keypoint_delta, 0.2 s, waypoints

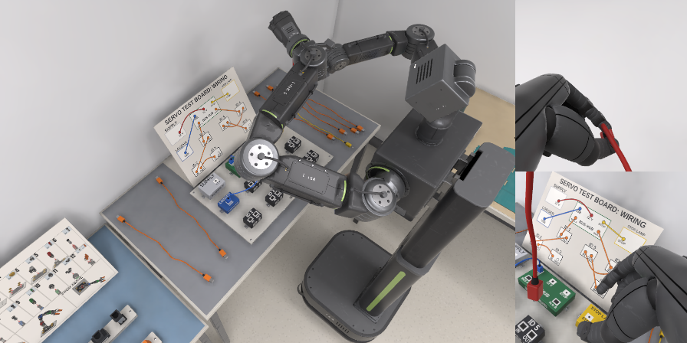R 125 985 968, -19 91 -38, -90 0 44, 22, tips 13 15 104, 13 63 106, 5 36 62, -8 34 55, -18 33 50. L 50 645 927, -28 52 81, 43 82 -38, 2, tips 13 -28 105, 14 -48 105, 5 -38 53, -9 -36 47, -18 -35 43. Base. Camera 2067, -1 84 55, 100 2 0

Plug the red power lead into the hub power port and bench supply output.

R483505492509500503530504489t500510499i501489498m500500498r500500498l500501500 L499499500499498501503506498t504480492i504518492m500500500r501501501l501501501 B500499500
